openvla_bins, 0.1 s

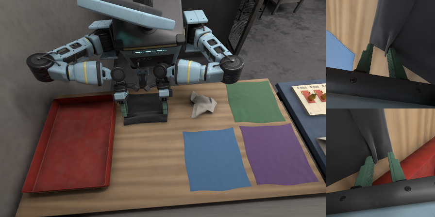R -201 26 820, 8 94 34, 3 34 -94, 28. L 10 12 821, 8 94 33, -4 -33 94, 28. Base. Camera 1597, -4 -51 -86

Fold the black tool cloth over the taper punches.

128 128 128 128 128 128 66 128 128 128 128 128 128 66 128 128 128
